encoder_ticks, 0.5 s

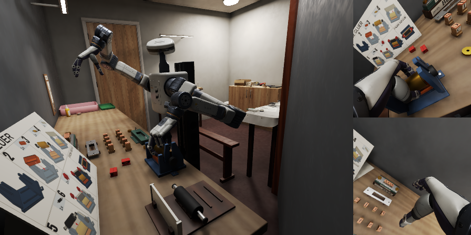R joints 123 5 -77 78 -97 101 -108, 516 73 383, 0 0 -100, 100 0 0, 96, tips 15 -12 123, 21 106 124, 4 106 125, -13 107 122, -28 104 102. L joints -47 51 64 130 71 -77 3, 332 490 59, 0 5 -100, -100 1 0, 43, tips 15 -16 124, 24 -74 125, 6 -74 125, -10 -42 56, -22 -42 51. Torso joints 593. Base. Camera 584 1089 370, -47 -84 -26, -86 50 -6
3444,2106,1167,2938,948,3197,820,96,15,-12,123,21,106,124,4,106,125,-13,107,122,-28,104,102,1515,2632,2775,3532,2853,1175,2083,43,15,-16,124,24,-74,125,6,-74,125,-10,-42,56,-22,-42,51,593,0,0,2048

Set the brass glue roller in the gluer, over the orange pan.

3444,2107,1167,2939,948,3197,820,96,15,-12,123,21,106,124,4,106,125,-13,107,122,-28,104,102,1516,2633,2779,3533,2854,1171,2085,46,15,-13,124,24,-76,125,6,-76,125,-10,-43,56,-21,-42,51,593,0,0,2048
